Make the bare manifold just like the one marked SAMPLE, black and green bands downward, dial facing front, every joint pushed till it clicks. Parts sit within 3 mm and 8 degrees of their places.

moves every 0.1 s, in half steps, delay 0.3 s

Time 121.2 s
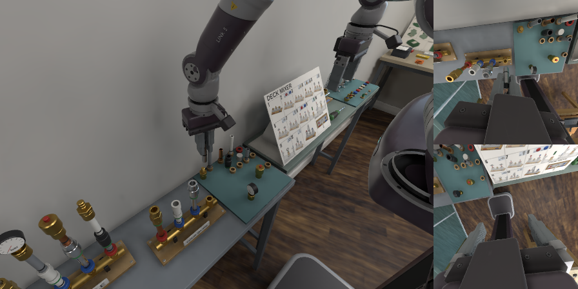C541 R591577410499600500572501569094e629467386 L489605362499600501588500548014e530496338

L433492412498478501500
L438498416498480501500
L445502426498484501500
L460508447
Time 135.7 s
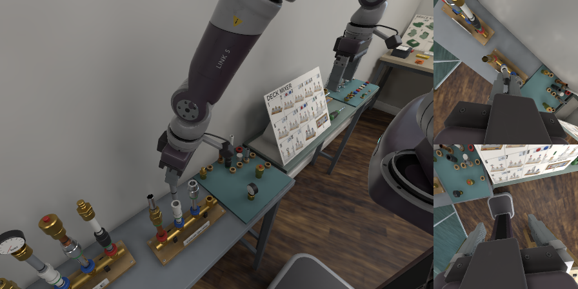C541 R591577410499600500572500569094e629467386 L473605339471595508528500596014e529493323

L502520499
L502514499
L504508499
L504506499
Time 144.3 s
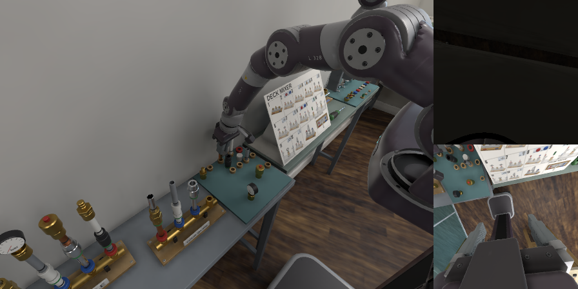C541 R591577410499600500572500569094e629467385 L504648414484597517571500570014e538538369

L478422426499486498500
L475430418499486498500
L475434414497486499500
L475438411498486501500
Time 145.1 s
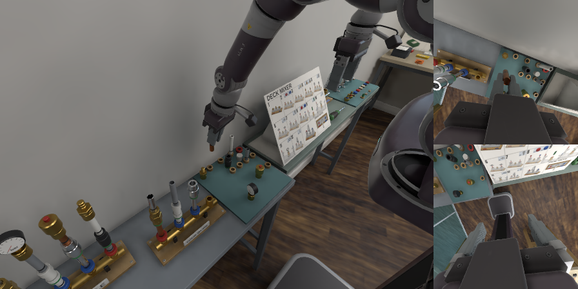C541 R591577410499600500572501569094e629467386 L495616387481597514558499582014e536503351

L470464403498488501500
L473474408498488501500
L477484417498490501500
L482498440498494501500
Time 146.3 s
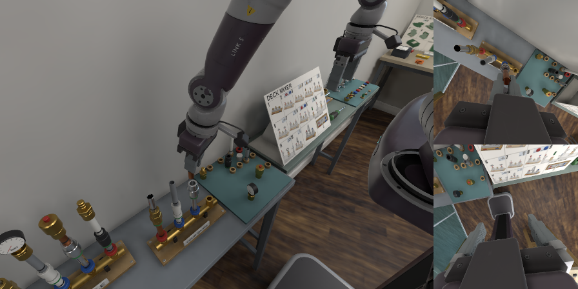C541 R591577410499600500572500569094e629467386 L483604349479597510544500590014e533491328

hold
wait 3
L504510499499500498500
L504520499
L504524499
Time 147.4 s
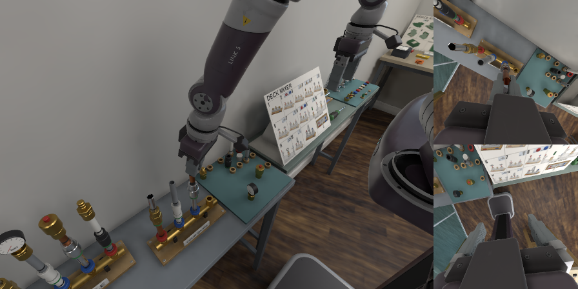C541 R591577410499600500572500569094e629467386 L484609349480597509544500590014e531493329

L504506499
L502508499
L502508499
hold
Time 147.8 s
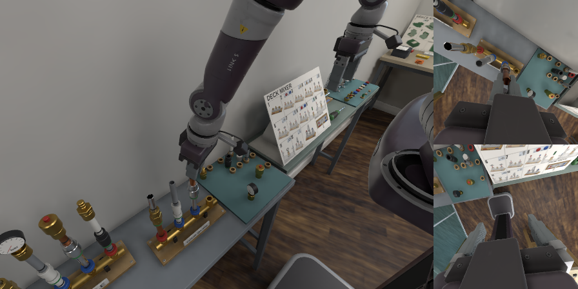C541 R591577410499600500572500569094e629467386 L484611349479597510544500590014e530495329

hold
hold
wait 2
L504498499
hold
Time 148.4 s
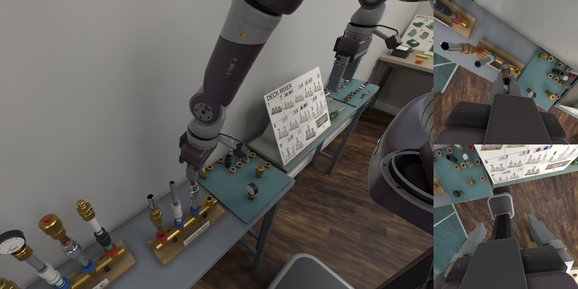C541 R591577410499600500572500569094e629467386 L484612349479597510544500590014e529497329

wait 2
L504508499
L504518499
L504522499
L503520498502500499500
L504516499
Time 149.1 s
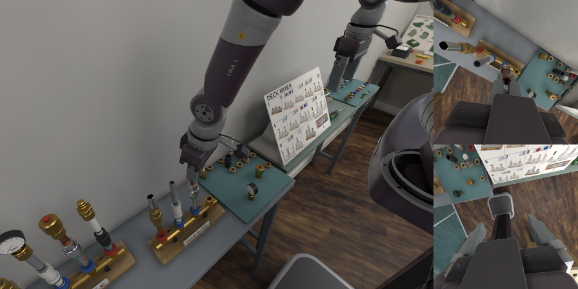C541 R591577410499600500572500569094e629467386 L484614349479597510544500590014e529497330

L504514499
hold
hold
L504506499
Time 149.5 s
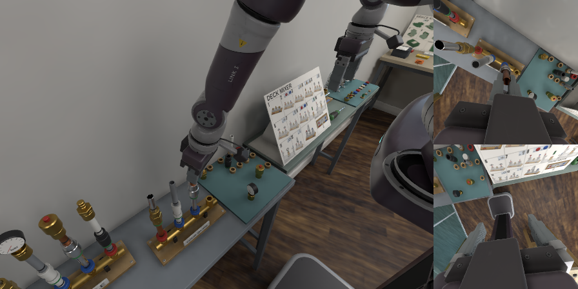C541 R592577410499600500572501569094e629467386 L484615349478597510544500590014e528499330

L504498499
L504494499
L504490499
hold
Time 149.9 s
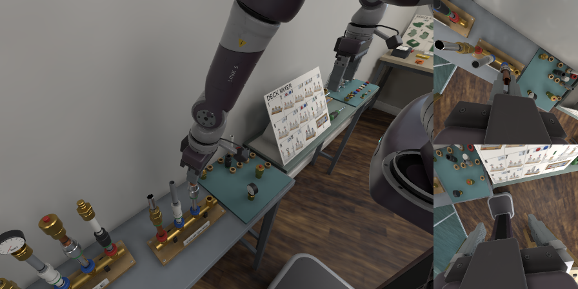C541 R591577410499600500572500569094e629467386 L484615349479597510544500590014e528499330

hold
L504490499500500500513
hold
hold
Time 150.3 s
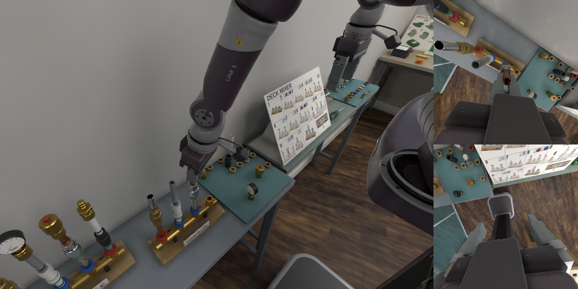C541 R591577410500600500572500569094e629467385 L484615349480597510544500590014e528498330

hold
hold
hold
hold
hold
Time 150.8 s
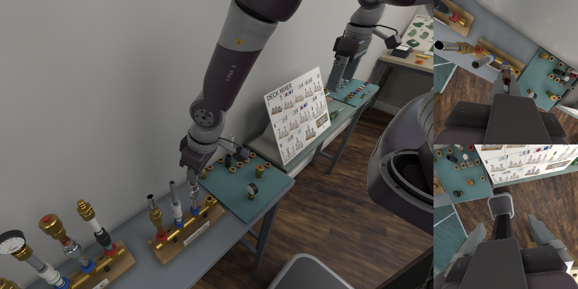C541 R591577410500600500572500569094e630467385 L484615349480597510544500590014e528498330

L502488499
L502462499
L522450507499504498500
L551458524496510498500
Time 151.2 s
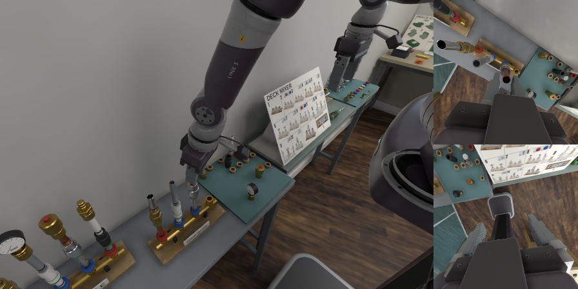C541 R591577410499600500572500569094e629467386 L484614349480597510544500590027e528498330

L579482537494518494500
L592512545493522493500
L594538548493524490506
L593550547493526490500
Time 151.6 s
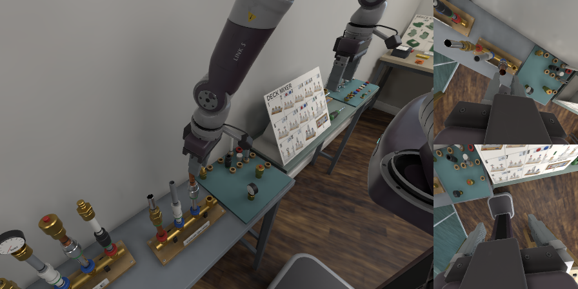C541 R591577410500600500572500569094e629467386 L488606351481598510547500588027e534491330

L589558545495526492500
L588566540495526492500
L582572537495526492500
L577580533493526490500
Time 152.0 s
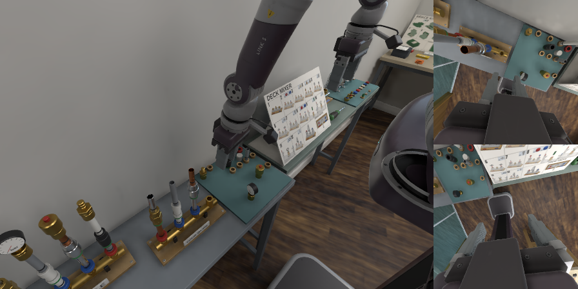C541 R591577410499600500572500569094e629467386 L506612361487599507561502579033e539493338

L565586529495526492500
L549588520495524492500
L534580511496518493500
L519562507498512497500
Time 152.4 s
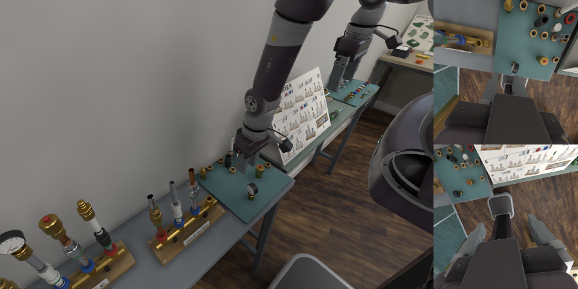C541 R591577410499600500572500569094e629467386 L523627369494600504574502567033e541503351

L510538501
L505516497502502499500
L503504498
hold
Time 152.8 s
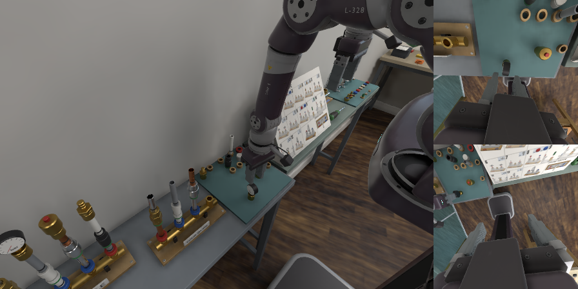C541 R591577410499600500572500569094e629467386 L530643372499600500583501556033e541518360

hold
hold
hold
hold
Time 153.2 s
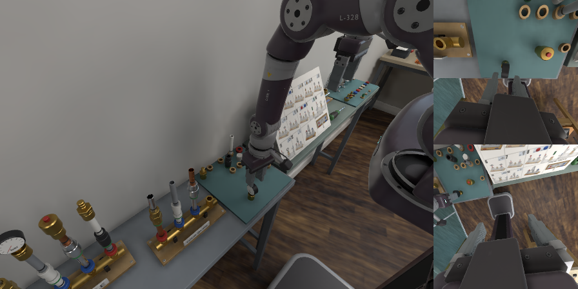C541 R591577410499600500572500569094e629467386 L530646372500600501583500556033e540520360

L499498498
hold
hold
hold
L502516499
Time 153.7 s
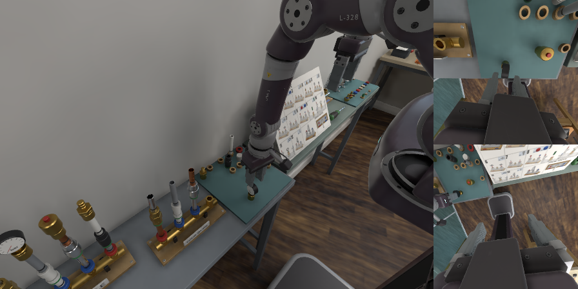C541 R591577410499600500572500569094e629467386 L530646372500600501583500556033e540520360

L501532497500496500500
L501542497500494500500
L500542500501494502500
L500534500501496502500
L502522499500496500500
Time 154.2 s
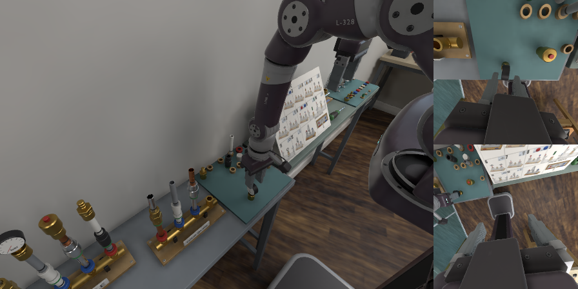C541 R591577410499600500572500569094e629467386 L530649372500600501583500556033e539523361

L501510497500498500500
L502502499
hold
L502498499500500500467
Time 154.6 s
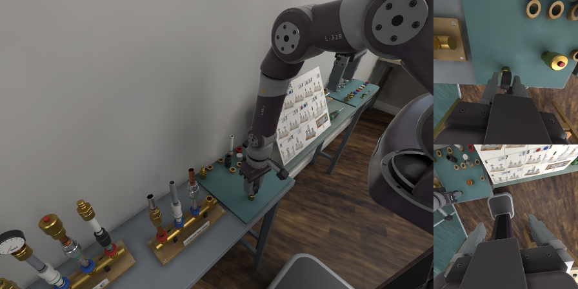C541 R591577410499600500572500569094e629467386 L530657372500600500580500560033e538531362

hold
hold
hold
hold
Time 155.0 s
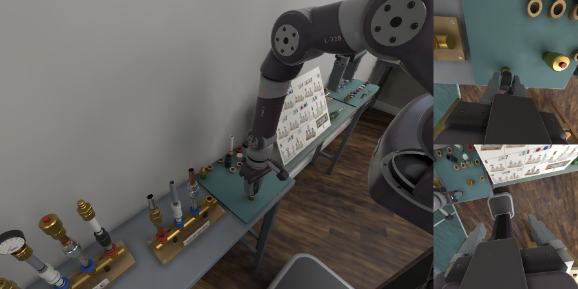C541 R591577410499600500572500569094e629467386 L530657372500600501580500560017e538531362

hold
Re500502500 L501472497501498502500e498474504
Re500504500 L499446498501492502500e496448505
L496430498500480500500
L496426493499470498500
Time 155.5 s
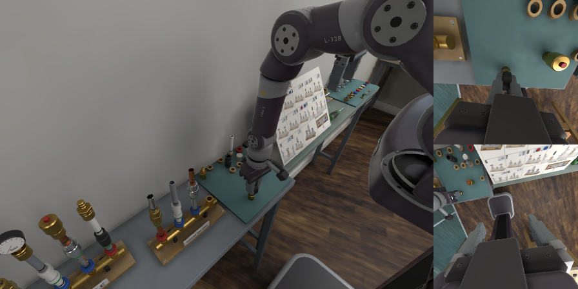C541 R591577410499600500572500569094e629467386 L530657372500600500580500560017e538531362

L489424490500464500500
L483424489500462500500
L478428485499460498500
L475428483497460499500
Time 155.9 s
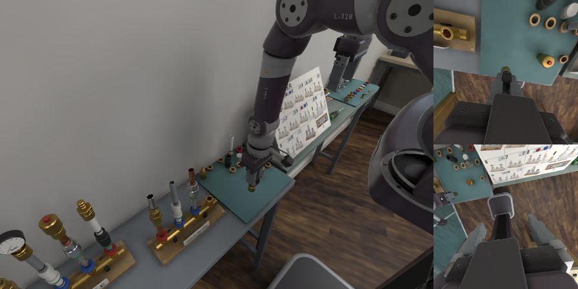C541 R591577410499600500572500569094e630467385 L528642372499600501570500572017e538519361

L471430481498460501500
L468432480500462500500
L464436478500462500500
L461438478500462500500
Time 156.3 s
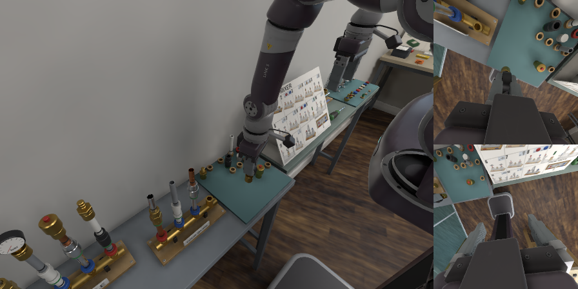C541 R591577410499600500572500569094e630467385 L524628369499600501547500588017e538505354

L459442474499462498500
L454444473500460500500
L453446471498462501500
L451448470498462501500
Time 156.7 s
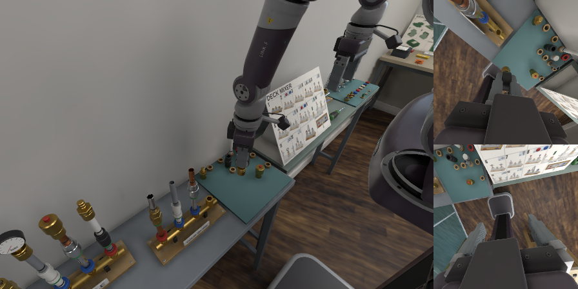C541 R591577410499600500572500569094e630467385 L516615364499600501521499598017e538495346

L449452469498462501500
L448454467500462500500
L446458469500462500500
L443460468498462501500
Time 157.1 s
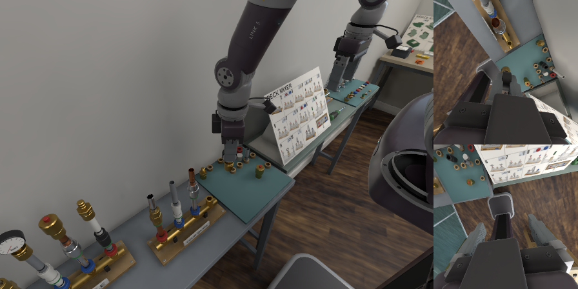C541 R591577410499600500572500569094e630467385 L506604358499600501494499600017e537488338

L442464466498462501500
L442466466500462500500
L441470465500462500500
L441474465498462501500
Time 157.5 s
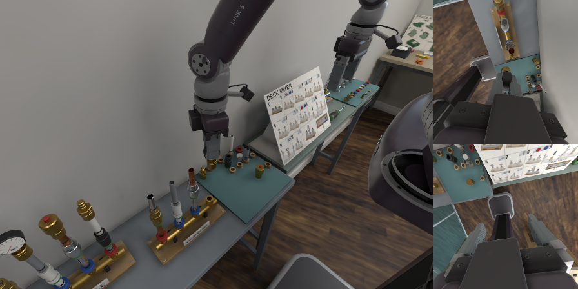C541 R591577410499600500572500569094e630467385 L494596351499600500467500594017e535485332

L440482463498462501500
L441488465499464503500
L454500473499476503500
L470508484
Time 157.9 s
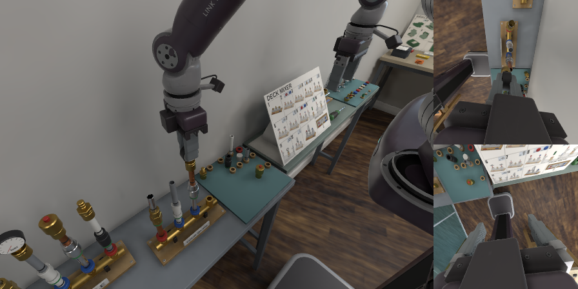C541 R591577410499600500572500569094e630467385 L481590344500600500442500581017e531486327

L487508492500498500500
hold
hold
hold
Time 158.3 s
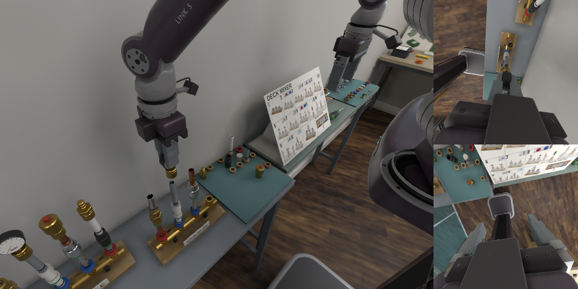C541 R591577410499600500572500569094e630467385 L472591339500600500431500572017e525490324

hold
hold
L504496499
L506496501
hold
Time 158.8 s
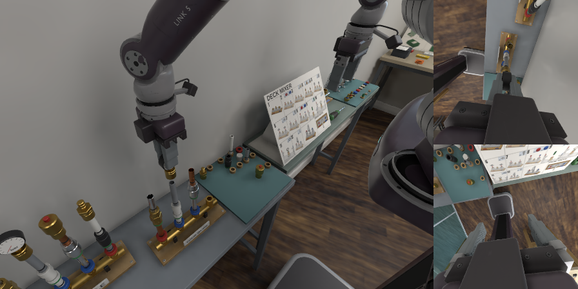C541 R591577410499600500572500569094e630467385 L472591339500600500431500572017e525491324

hold
hold
hold
hold
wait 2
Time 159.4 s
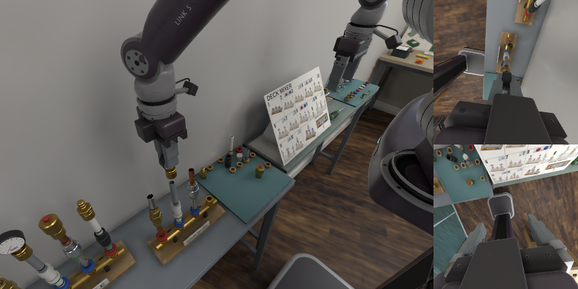C541 R591577410499600500572500569094e630467385 L472591339500600500431500572017e525490324

hold
L502510499501498502500
L502520499
L502524499
L502520499
L503514501
L503508501
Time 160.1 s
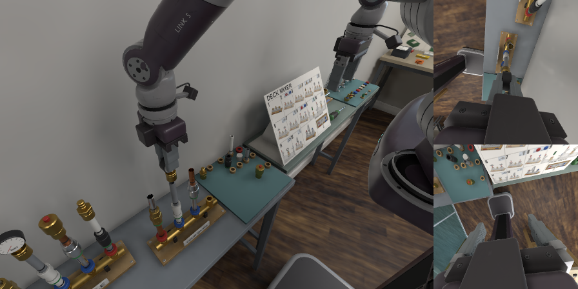C541 R591577410499600500572500569094e630467385 L472594339499600500430499572017e524491324

L503506501
L503506498
L502506499
L503506501
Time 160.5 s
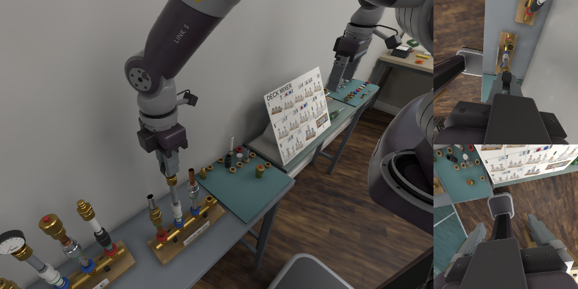C541 R591577410499600500572500569094e630467385 L472597339499600500430499572017e523494324

hold
hold
hold
L503510498
